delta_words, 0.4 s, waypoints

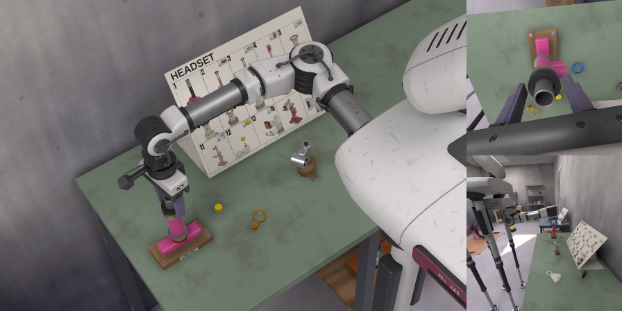R -249 1230 959, 0 100 0, -67 0 74, 55. Base. Camera 1398, -7 75 66, 100 9 0

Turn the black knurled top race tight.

R right 0 ccw 51 B500500500
